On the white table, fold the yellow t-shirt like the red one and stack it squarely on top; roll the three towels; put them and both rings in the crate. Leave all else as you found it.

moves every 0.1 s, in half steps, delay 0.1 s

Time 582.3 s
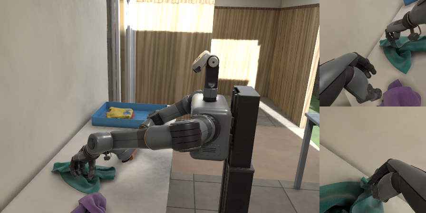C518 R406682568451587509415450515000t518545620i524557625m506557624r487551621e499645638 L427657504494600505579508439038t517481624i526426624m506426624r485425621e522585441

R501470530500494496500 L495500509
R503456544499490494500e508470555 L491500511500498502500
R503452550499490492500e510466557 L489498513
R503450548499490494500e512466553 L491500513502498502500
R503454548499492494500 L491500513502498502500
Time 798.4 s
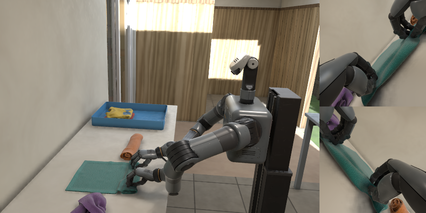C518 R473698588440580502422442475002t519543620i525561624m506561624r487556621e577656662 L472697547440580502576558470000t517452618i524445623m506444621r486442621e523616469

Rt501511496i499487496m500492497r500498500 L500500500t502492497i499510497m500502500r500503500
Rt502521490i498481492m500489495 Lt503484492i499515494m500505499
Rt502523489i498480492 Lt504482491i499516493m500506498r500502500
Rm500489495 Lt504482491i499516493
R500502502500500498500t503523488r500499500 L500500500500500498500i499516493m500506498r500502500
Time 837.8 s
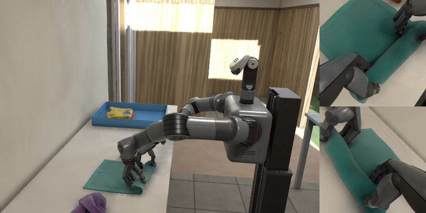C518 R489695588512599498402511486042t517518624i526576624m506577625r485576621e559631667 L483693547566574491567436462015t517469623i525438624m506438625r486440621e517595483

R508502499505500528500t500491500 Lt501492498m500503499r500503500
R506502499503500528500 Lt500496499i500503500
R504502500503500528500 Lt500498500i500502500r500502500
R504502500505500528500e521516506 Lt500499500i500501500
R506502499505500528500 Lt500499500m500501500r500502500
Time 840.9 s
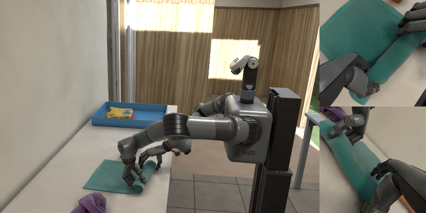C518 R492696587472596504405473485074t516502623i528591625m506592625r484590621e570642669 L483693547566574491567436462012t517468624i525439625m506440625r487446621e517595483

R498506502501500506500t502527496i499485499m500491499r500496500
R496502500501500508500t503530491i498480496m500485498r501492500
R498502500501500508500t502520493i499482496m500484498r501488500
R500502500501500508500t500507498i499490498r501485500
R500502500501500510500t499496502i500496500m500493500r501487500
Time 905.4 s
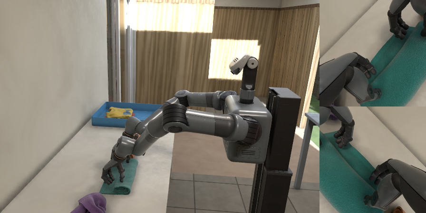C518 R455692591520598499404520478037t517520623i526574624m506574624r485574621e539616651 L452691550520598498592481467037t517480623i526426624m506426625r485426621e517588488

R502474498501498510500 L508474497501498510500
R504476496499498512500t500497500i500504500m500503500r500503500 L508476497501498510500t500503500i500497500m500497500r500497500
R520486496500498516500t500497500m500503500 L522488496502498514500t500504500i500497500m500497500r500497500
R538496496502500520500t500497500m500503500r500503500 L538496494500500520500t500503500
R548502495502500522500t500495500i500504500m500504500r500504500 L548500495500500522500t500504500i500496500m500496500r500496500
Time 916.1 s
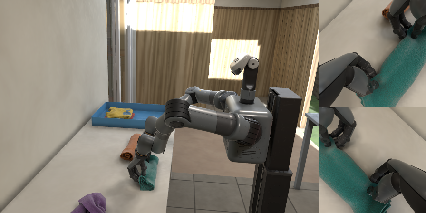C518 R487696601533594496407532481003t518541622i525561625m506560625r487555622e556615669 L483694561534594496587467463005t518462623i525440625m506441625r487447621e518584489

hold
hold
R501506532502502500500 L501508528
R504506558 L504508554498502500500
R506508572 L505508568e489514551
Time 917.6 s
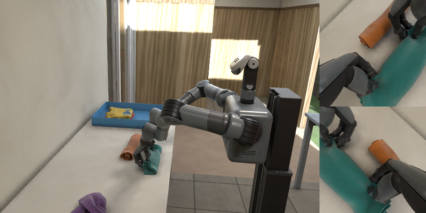C518 R492696639534594495407533483003t518541622i525561625m506560625r487555622e574606679 L487695598534594496586467462005t518462623i525440625m506441625r487447621e516592516

R506506572 L507508568
R506506572 L505508566
R508506572 L505510566
R508506572 L507508568e520530558
R508506572502502500500e512490503 L507508568498502502500e527528559
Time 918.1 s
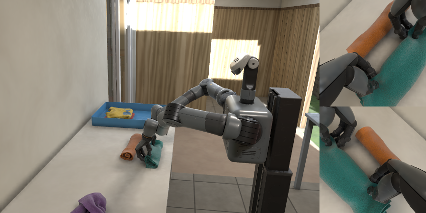C518 R494696656534594495407533484003t518541622i525561625m506560625r487555622e579604681 L488695615535594496586467461005t518462623i525440625m506441625r487447621e519599529

R508506572 L508508570e529534559
R505504568 L507508564e529542547
R503506544 L506508540
R500506520 L504510516
hold
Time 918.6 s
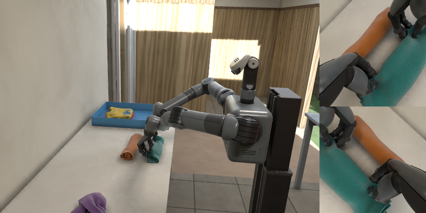C518 R496696669534594495407533485003t518541622i525561625m506560625r487555622e582602681 L490695629534594495586467460005t518462623i525440625m506441625r487447621e525607542

hold
hold
R497506506500500504500t503528486 L496508502500500504500
R492502505501500508500t502520491i499483493m500492496r500500499 L494506503501500506500t502476490i499517494m500508496r500499500e497506494
R490500505501500508500t500501499i500496498m500500499r499507500 L492504501501500508500t500496498i500503498m500499499r499492500e495508490
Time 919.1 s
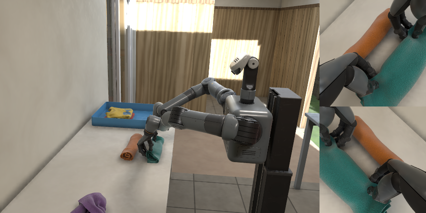C518 R495696669532595495406531485003t518541622i525561625m506560625r487555622e582602682 L489695629532595495586469460005t518462623i525440625m506441625r487446621e525607542

R490500505501500510500t499493501i500499499r499506499 L490504501501500510500t499503500i500500499m500500499r499494500e495506492
R490500505503500510500t499486502i501505499m500506499r499509499 L492502501501500510500t499510501i501494499m500495499r499489500
R494498505503500510500t499490502i500502500m500502500r500503500 L494498501501500510500t499506501i500498500m500499500r500497500
R496496502501500510500t499487501i501508500m500508500r499507500 L498496500501500510500t499511501i501493500m500493500r499493500
R498492500501500510500t499491501i500503500m500503500r500503500 L498494500501500510500t499508500i500498500m500498500r500498500
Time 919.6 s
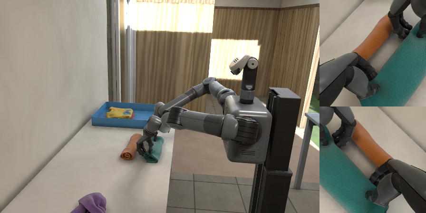C518 R493695670524597497404523485019t517529623i525565625m506564625r486564621e584601682 L487694629524597497589477460018t517470624i525436625m506436625r486436621e524607540

R500480498501500510500t499487500i501507500m500507500r499508500 L500482496501500510500t499513500i501494500m500493500r499493500
R504468498501502510500t499492500i500502500m500502500r500503500 L501468490501500510500t499507500i500499500m500499500r500498500
R506460495501500512500t500494499i501505500m500505500r499506500 L505460487501500510500t500509499i501494500m500494500r499493500
R506460495501500512500t500501500i500503500m500503500r500503500 L505458487501500512500t501500500i500497500m500497500r500497500
R506460495501500510500i500504500m500504500r500504500 L505460487503500512500t501500500i500495500m500495500r500495500
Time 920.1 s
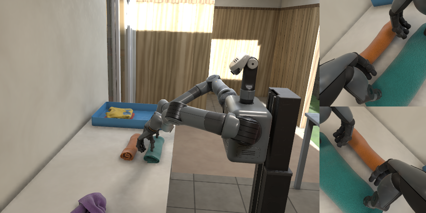C518 R493688670514599498402514486039t516516623i526572625m506572624r485572621e590597682 L488687627514599498590486459038t516483623i526429625m506429625r485429621e522600537

R505460493501500510500t500501500i500503500m500503500r500503500 L504460483501500510500i500497500m500496500r500497500e496458478
R506450483501498510500 L506452459501498508500i500497500r500497500e492444461
R511442471501498510500i500502500m500502500r500502500 L509444433501498508500t500501500i500498500m500498500r500498500e489434437
R512436464503498510500i500501500 L509438419501498508500e492432422
R512434462503498508500t500499500i500501500r500501500 L511438416501498508500i500499500m500499500r500498500e497438422
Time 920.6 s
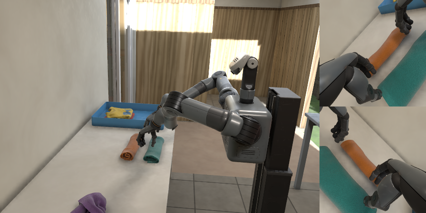C518 R495675665505600499401504485042t516517623i526576625m506576625r485576621e598591682 L489674617505600499592495460042t517482623i526424625m506424625r485424621e520586527

R510436467501498508500m500501500r500501500 L509438419501498508500t500501500i500499500e505438421
R511438469499498508500i500501500m500501500r500501500 L509440421499498508500t500501500i500499500m500499500
R510438467499498508500r500501500 L509438421499496508500t500501500i500499500
R510442467501498508500 L510444426501498508500t500501500
R508464479501498506500 L505466453
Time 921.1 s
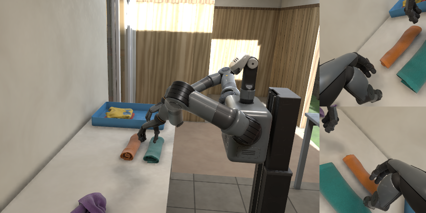C518 R497657656496600500401496483044t516517623i526577625m506577625r485577621e607584679 L491657595496600501593504462044t517483623i526423625m506423625r485423621e522571505

L500488482
R498500502
hold
hold
hold
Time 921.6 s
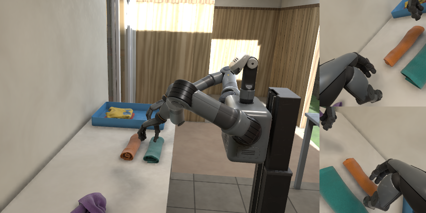C518 R498654655495600500402495483044t516517623i526577625m506577625r485577621e609582678 L491654592495600501592505462045t517484623i526423625m506423625r485423621e524568498

R502498496 L502500496
L500500498
hold
L500500500
R500500498
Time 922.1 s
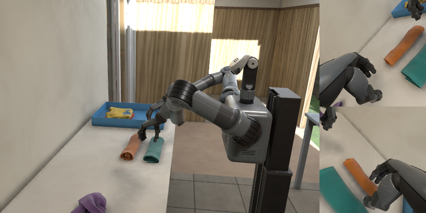C518 R498654654495600500402495483044t516517623i526577625m506577625r485577621e609582678 L491654591495600501592505462045t517484623i526423625m506423625r485423621e524568498

hold
B504500500
B515500500
B529500500
B543500501
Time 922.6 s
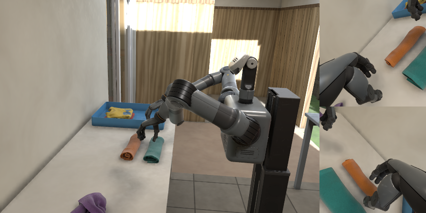C518 R495653655494600500402494483044t516517623i526577625m506577625r485577621e607582679 L489654591494600501592506462045t517484623i526423625m506423625r485423621e521568499

B553500501
B558500501
B556500501
B551500501
B541500501
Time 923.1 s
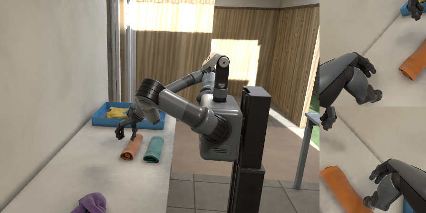C518 R465655658495600500402495483044t516517623i526577625m506577625r485577621e580582682 L459655594495600501593505462045t517484623i526423625m506423625r485423621e494568501

B526500500
B511500500
hold
hold
hold
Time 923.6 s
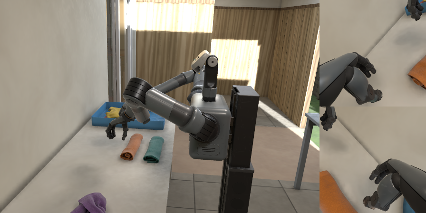C518 R456654658495600500402495482044t516517623i526577625m506577625r485578621e567582683 L450654595495600501593505462045t517484623i526423625m506423625r485423621e482568502

hold
hold
hold
hold
hold
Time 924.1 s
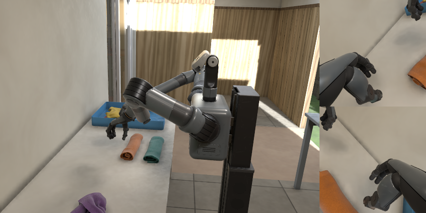C518 R456654658495600500402495482044t516517623i526577625m506577625r485578621e567582683 L449654595495600501593505462045t517484623i526423625m506423625r485423621e482568502

hold
R492500459 L490500461500498498500
R485498419500500498500 L484498423
R483496397 L480496404500498498500e521494417
R483494395500500498500 L479496402500496498500e526496421
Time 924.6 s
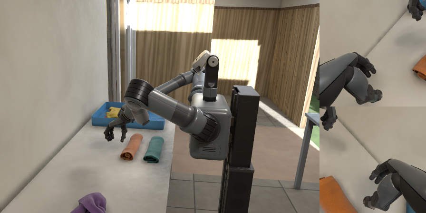C518 R454654648495600500402496483044t516517623i526577625m506577625r485578621e564584684 L448654585496600501593504463045t517484623i526423625m506423625r485423621e483568495

R485496401500500496500 L482496407500496498500e530498420
R484498405 L483498411500496496500e534502422
R484498403500500498500 L481498412e538504426
R484496401500500498500 L480496408500496498500e543506429
R484496401500500498500 L480496406500496498500e547508433
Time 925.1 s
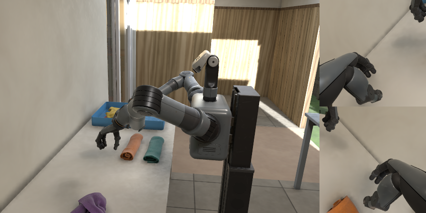C518 R450653621498600500402498483044t516517623i526577625m506577625r485578621e546593686 L442653560498600501594502466045t517484623i526423625m506423625r485423621e492568473

R483496401500500498500 L482498407e548510439
R484498403500500498500 L482498409498498496500
R484498405500500498500t501499500i500501500m500501500 L480498410498496496500i500499500m500499500
R484506405500498496500e412522451 L480504408500496496500e548530445
R484512405499498494500r500501500e416518445 L482512407499498494500t500501500r500499500e545532451
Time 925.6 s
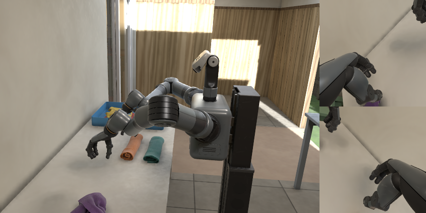C518 R446652595500600500401500483045t517516623i526577625m506578625r485578621e521602679 L437653535500600500595500469045t517484623i526422625m506422625r485423621e505571456

R482516405499498494500t500499500e421520440 L484516407497498492500
R482518409501496494500i500501500r500501500e427518433 L484518409497496494500m500499500e537526468
R483516411501496494500e432516429 L483516411497496494500t500501500e535524472
R482516409501498494500t500499500m500501500r500501500e440514424 L482516409497498492500i500499500r500499500e532520479
R482516407499498494500e445510421 L482514409497498494500e528512483
